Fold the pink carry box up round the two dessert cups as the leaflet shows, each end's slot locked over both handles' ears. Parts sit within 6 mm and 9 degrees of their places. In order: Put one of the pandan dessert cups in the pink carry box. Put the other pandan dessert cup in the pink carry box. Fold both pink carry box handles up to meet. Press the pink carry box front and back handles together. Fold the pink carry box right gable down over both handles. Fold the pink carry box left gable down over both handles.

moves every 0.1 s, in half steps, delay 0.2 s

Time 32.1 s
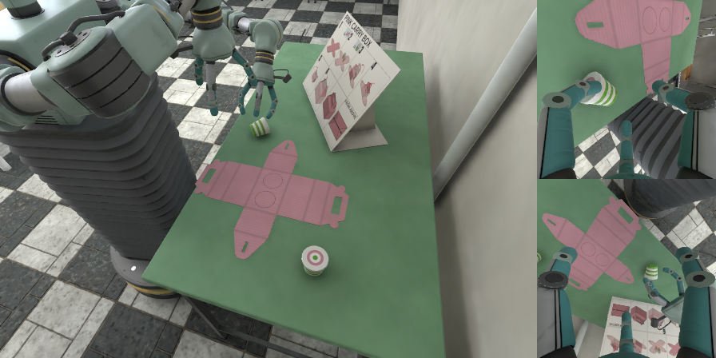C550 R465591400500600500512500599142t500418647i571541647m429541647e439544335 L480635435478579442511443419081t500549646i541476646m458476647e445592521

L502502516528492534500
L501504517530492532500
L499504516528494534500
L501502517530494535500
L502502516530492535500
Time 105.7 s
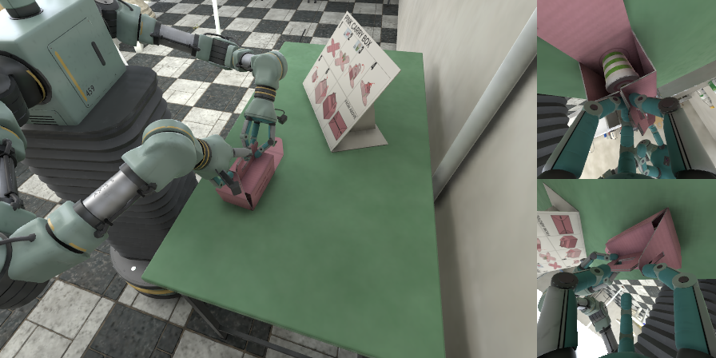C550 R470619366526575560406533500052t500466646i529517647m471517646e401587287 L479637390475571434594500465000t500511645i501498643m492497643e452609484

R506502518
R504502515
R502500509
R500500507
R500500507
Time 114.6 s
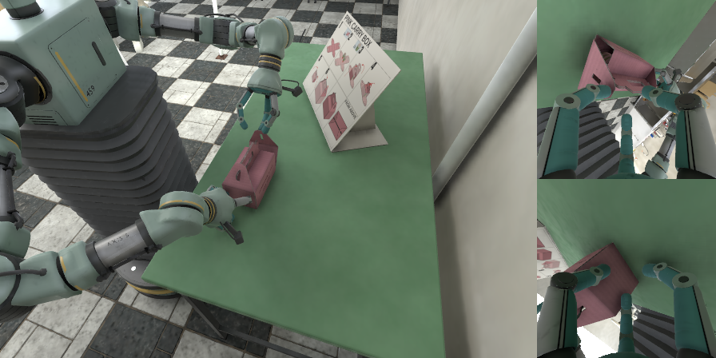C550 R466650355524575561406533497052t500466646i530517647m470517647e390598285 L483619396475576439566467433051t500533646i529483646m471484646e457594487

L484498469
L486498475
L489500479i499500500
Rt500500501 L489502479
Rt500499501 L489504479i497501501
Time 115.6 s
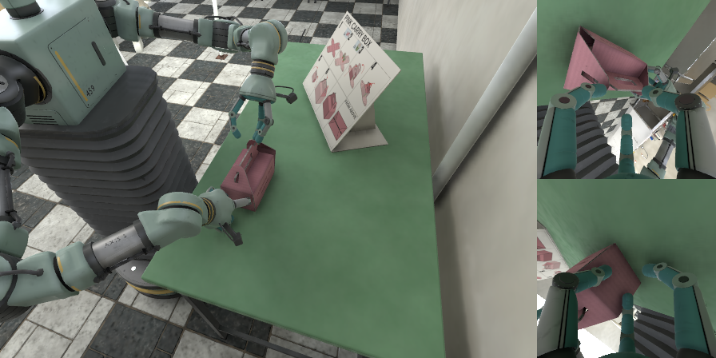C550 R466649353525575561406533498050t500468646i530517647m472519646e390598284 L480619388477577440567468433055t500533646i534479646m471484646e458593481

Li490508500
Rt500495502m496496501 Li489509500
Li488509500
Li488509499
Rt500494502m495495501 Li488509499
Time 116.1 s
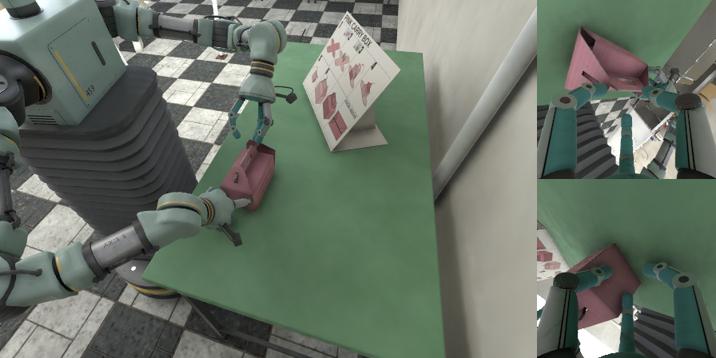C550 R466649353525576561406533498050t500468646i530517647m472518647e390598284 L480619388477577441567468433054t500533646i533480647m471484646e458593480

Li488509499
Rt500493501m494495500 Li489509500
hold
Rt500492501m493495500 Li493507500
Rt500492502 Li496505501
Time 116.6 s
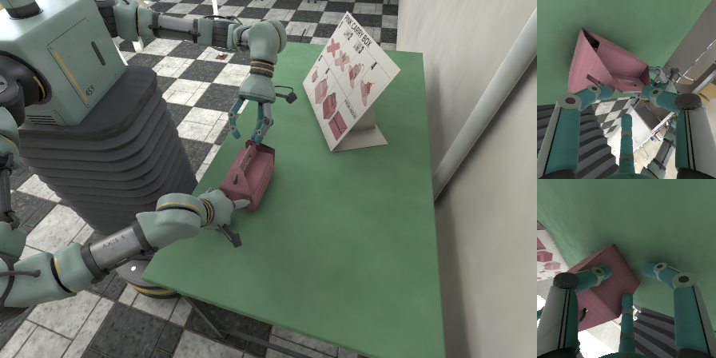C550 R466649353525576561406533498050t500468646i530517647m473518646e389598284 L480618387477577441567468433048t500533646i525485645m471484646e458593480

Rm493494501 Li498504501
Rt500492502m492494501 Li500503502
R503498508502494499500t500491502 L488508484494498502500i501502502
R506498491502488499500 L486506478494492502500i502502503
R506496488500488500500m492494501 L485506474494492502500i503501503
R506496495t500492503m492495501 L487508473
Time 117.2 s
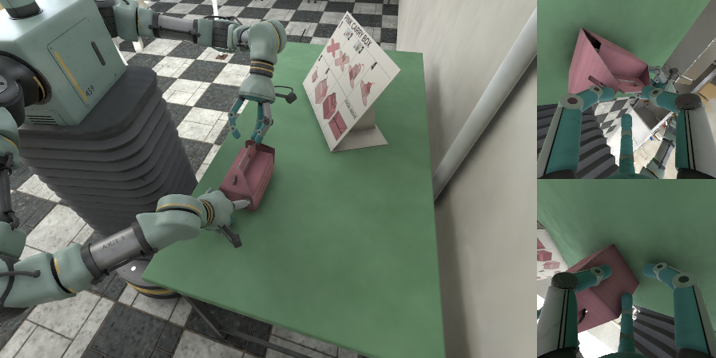C550 R466650352524575561406533496051t500467646i530517647m472516646e389598284 L479618387478577440568468434047t500533646i525486645m471484646e458593480

L487508477i502500502
Rt500493502m491498501 L488510481
L488510481
L488512481i493505500
Rt500494501m491499502 Li491506500
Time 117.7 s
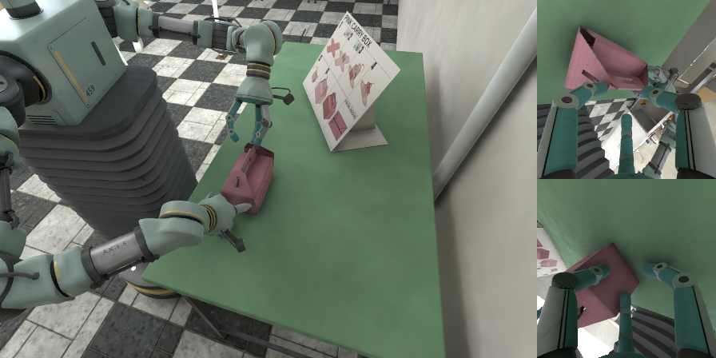C550 R467649349522576561406533493051t500465647i530517647m472514646e390597284 L479618385480577439570468436055t500533646i535480648m471484646e458594479

Rm491500502 L488512484494502502500i490507499
Rm490500502 L488510484494502502500i488508499
Rm490501502 Li487508499
Rt500494501 Li486509499
Rt500495501m490502502 Li485509498
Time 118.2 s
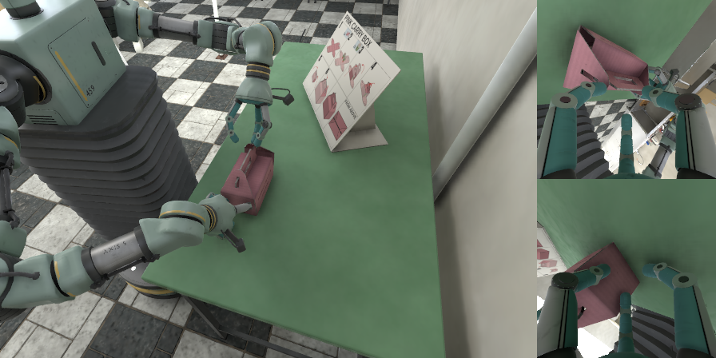C550 R467649349522576561406533493051t500465647i530517647m472515646e390597284 L479619384480577440570468436056t500533646i536480647m471484646e458594479

R505498516502496499500m489502502 L491508489492500503500i484510498
R519498521502490499500m489502502 L501506502492496503500i483509498
R528498524502486499500t500494501m489502502 L509506511492492503500i484509498
R528498527 L506506505494492502500
R518498524 L499506496494496502500
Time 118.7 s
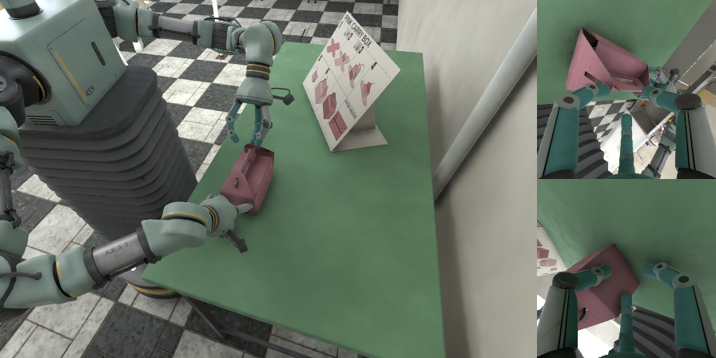C550 R468649349520576562406533491051t500468646i530517647m471517646e391597284 L479619385481577439571468437051t500533646i529483647m471484646e458594479

Rt500491502 L493506488i493504499
Rt500490502 L488508484i496502500
Rt500489502m489499502 L488510484i499501501
Li501500502
Rt500488503 L490512487i503498504
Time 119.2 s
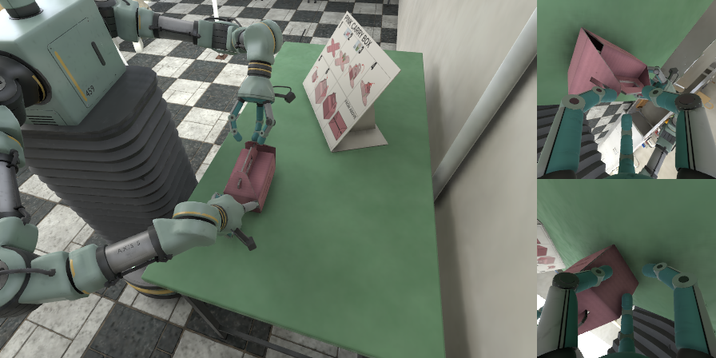C550 R470649350518576563406532488050t500469646i530517647m471518646e395598286 L481618385483577438573467440044t500533646i521489643m471484646e458594481

Rm489498502 Li505497505
Li506496505
R503498520t500487503 Li506496505
Rm489498502 Li505497505
Rm489498502
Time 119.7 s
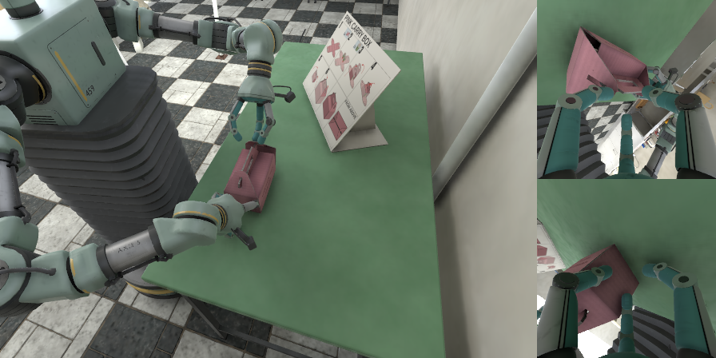C550 R470649350518576563406533488051t500468646i530517647m471518647e395598287 L481618386484577438573467440051t500533646i529483645m471484646e458594480

Rt500487502
Li492505500
Li489507500
L491510489i487508499
R503498513t500489502 L494506492i486509498
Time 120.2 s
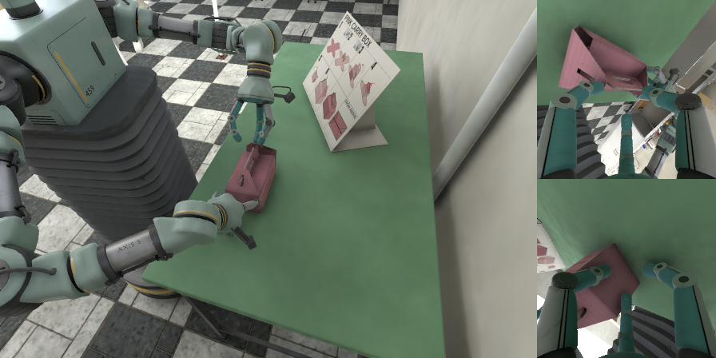C550 R470649350518576563406533488052t500466646i530517647m471516647e395598287 L481619385484578439573468440058t500533646i538478649m471484646e458594480

R502498509m488499502 L495502496i484510498
R499498506 L497498500i483511497
R500496503t500490502 L498496504i482511497
R499496506t500492501m489500501 L498494507i485510496
Rm490501501 L498494507i489507497
Rm493501501 L497496512
Rt500507499i493496498m509497498 L497502522i499500500
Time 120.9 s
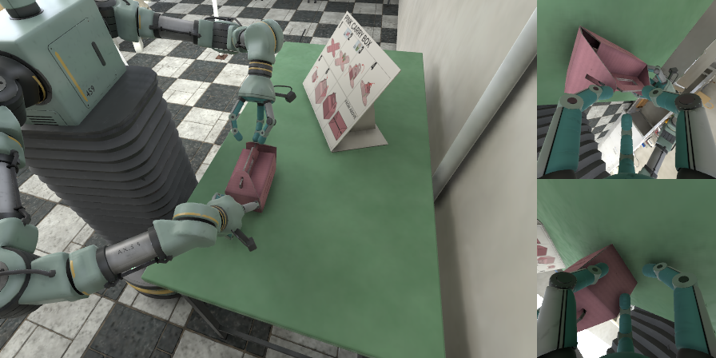C550 R470650349518575563406533488057t500460647i530517647m467516647e394598286 L481618386483576438573468440046t500533646i523487645m471484646e458594481

Rt500519495i483490493m525491492 L498506530498498501500i508495502
Rt500528490i473484486m535485484 L496512531i510494502
Rt500499501i507504502m497504501 L496516528500496500500i508495501
L495520526499494498500e489528519
L494522525499494498500
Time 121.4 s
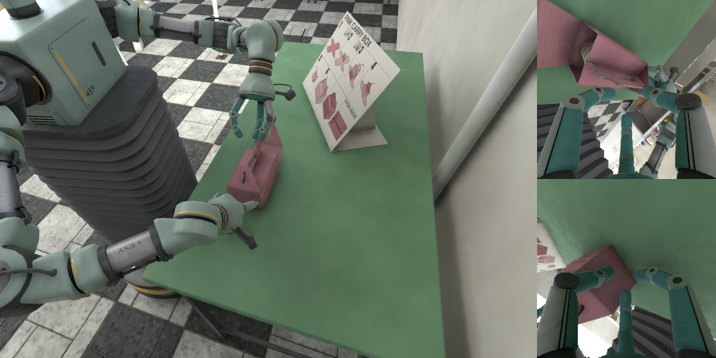C550 R471649350518575563406533487021t500477643i514508640m485508641e395598286 L481619390482576437574467441047t500533646i525486646m471484646e457595485

Rt500496501 L495522524500494500500
L496516518
L499508511500498500500
hold
hold
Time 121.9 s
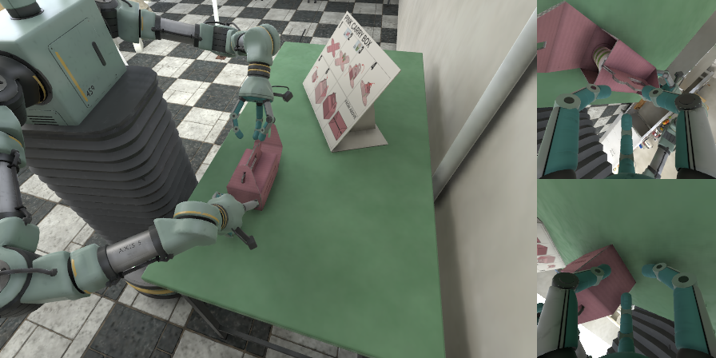C550 R470649350518575563406533487051t500466647i529516646m471516646e395598286 L480624394485576436576467444051t500533646i529484646m471484646e454601490

hold
R498494504 L515484539491504502500t500496500i496502500m504502500
R500490507500502500500 L530472575484508505500
R500488510 L545472604476510505500t500496500
R501488512500504500500 L544486607473510508500t500495499i493504498m508504498
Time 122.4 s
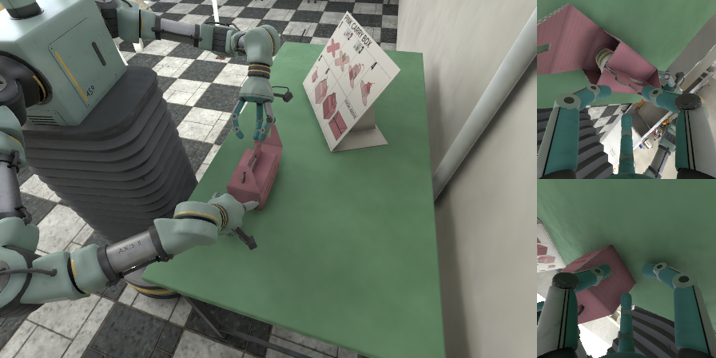C550 R470649350518575563406533488051t500466647i529517646m471516646e395598286 L482623397484574435575466443047t500531646i527484646m473484646e454600494

R501488512 L542504604470508508500t500499500i499500500m501500500
R500488510 L539522594470506508500t500494498i492504497m508505497
R500490507500502500500 L532544578472504506500t500502501i502499501m497499501
R499492506 L523562560473502508500t500502501
L515578539476502508500
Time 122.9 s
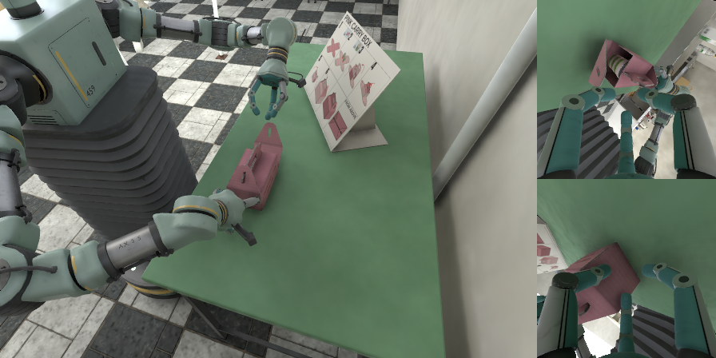C550 R471648352519575563406533489051t500466647i529517646m471516646e395597287 L490622417476560424574460446035t500526645i522487645m478487645e450602504

L509588521478500507500
L500592500481500505500
L492590483485500504500
L486556468
L484516459
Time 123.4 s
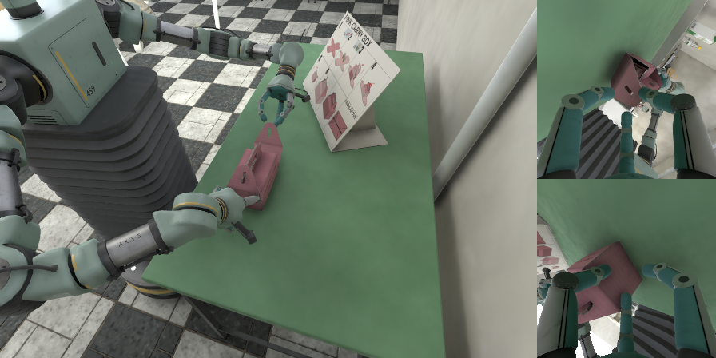C550 R471647353520575563406533490051t500466647i529517646m471516646e395597287 L494640424472543414576455453040t500528646i524486646m475486646e445613502

L486478458
L484462457
L482458453
L481460449e503506478
Re506494501 L480466447
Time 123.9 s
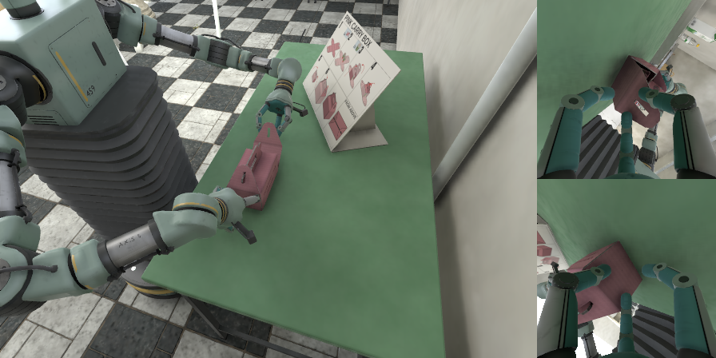C550 R471647353520575563406533490051t500466647i529517646m471516646e395597287 L491641415472541413576454454040t500528646i524486646m475486646e445615499

L481472449
R498496501 L483478455
L486484463
L489490476
hold
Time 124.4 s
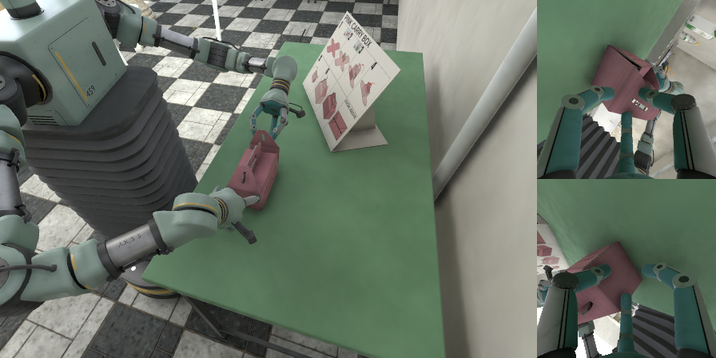C550 R471647353520575563406533490051t500466647i529517646m471516646e395596286 L488636406472541413576454454040t500528646i524486646m475486646e445617495

hold
hold
hold
hold
L495496494
R498498504 L493496488
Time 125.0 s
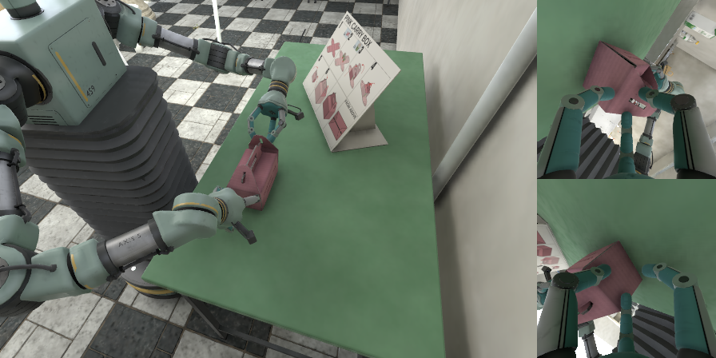C550 R471647353520575563406533490051t500466647i529517646m471516646e395596286 L487635402472541413576454454040t500528646i524486646m475486646e446617494

L492496483
L492496483
R498496504 L493496485
L493496488
L494498489
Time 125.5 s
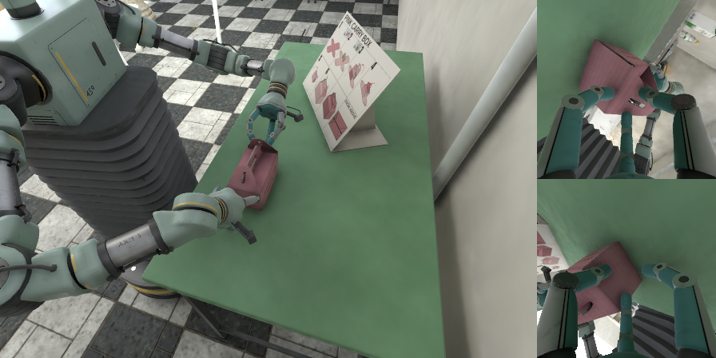C550 R471647353520575563406533490051t500466647i529517646m471516646e396596286 L486635399472541413576454454040t500528646i524486646m475486646e446617492

L494498492
R499496506t500499500 L495498494
L494498495
L495498496
R499498506 L495498496
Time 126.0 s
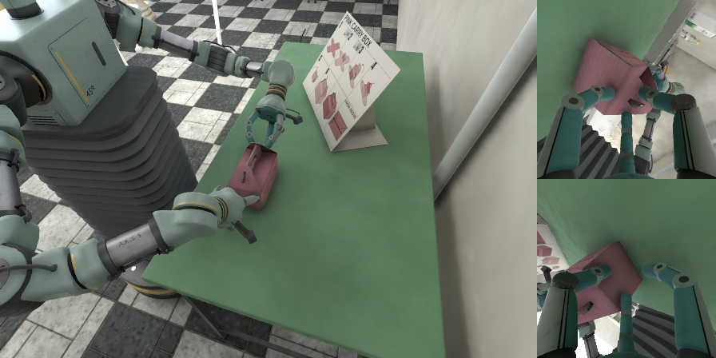C550 R471647353520575563406533490051t500467646i529517646m471516646e396596287 L486635397472541413576454454040t500528646i524486646m475486646e446618491

L496498495m500499500
L495498494
Lt500501501
Li501500501
R499498506500500500500t500497501
hold
Rm499500500 Lt500502500
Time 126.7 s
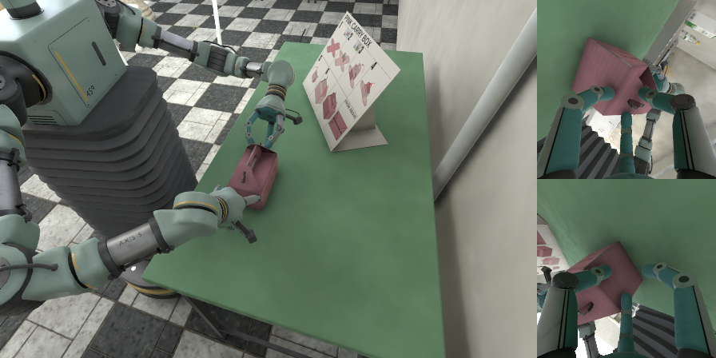C550 R472647353520575563406533491050t500467646i529517646m471517646e396596287 L486635396472541413576454454040t500528647i524486646m475485646e446618491

Rt500496501
R497498502t500487501i507505500m491505500 L496498501t500511500i509495501m492496500
R495496494t500475500i514509500m481510500 L499498508t500522500i519490501m483490500
R490492480t500464498i520512500m471516499 L504494522t500532499i528484499m477487500
R484484462t500464496i523513500m464519496 L510486540t500527499i524486499m470483498
R478466451t500477499i524514500m473515498 L513464553t500521499i521488499m475486499
R475438451t500486501i521512500m484510500 L511438557t500519501i519489500m479488500
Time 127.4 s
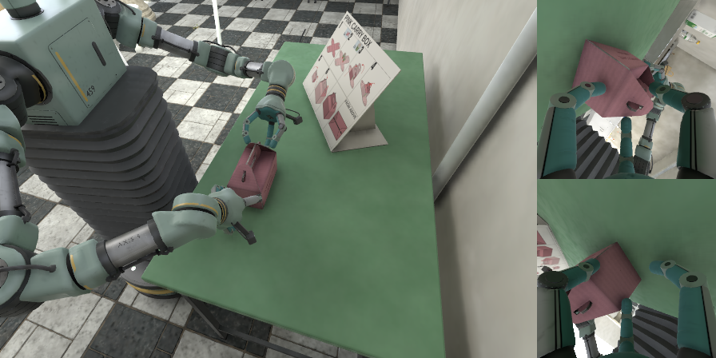C550 R471646351520575563406533491100t500437646i545526647m450529647e394595285 L486635398472541413576455454089t500556646i546474647m457475647e446617492

R474414452t500496502i514508499m495504501 L508414557t500516501i516491500m486492501
R472402453 L505402556m492496500
R472398453t500500501m501499501 L505398556t500504500
R473398455m501499501 L505398556
R476416465 L504414545
